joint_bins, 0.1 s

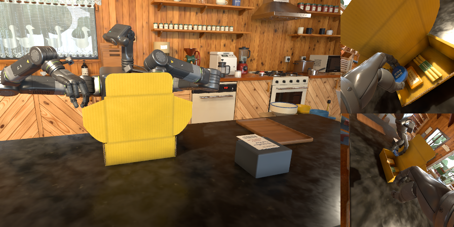R joints 123 78 -82 122 113 -66 -1, 412 -229 153, 11 13 -98, 63 76 17, 21, tips 15 29 125, 24 64 125, 6 65 125, -10 40 66, -21 39 59. L joints 109 22 -76 94 66 -90 63, 563 24 114, 0 0 -100, -99 12 0, 50, tips 14 -15 125, 24 -79 125, 6 -79 125, -10 -43 56, -22 -42 51. Torso joints 176. Base. Camera 1322 -163 353, -92 29 -27, 30 95 1

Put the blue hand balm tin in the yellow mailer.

128 128 128 128 128 128 128 54 128 128 128 128 128 128 128 128 128 128 128 128 128 128 128 128 114 127 117 126 128 131 93 128 128 128 128 128 128 128 128 128 128 128 128 128 128 128 128 128 128 128
